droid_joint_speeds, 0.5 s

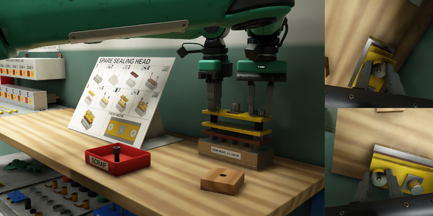R joints 98 23 -100 65 100 -87 3, 738 -156 139, -1 0 -100, -62 79 1, 27. L joints 98 5 -98 60 100 -86 -8, 710 -23 139, 1 -1 -100, 88 47 1, 27. Torso joints 556. Base. Camera 131 -698 278, 51 84 -17, 85 -52 -1

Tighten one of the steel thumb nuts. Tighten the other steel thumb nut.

[0.04, 0.00, -0.08, 0.01, 0.05, 0.05, 1.62, 0.66, -0.04, 0.01, 0.07, 0.00, -0.07, -0.04, -1.61, 0.66, 0.000, 0.000, 0.000, 0.000]
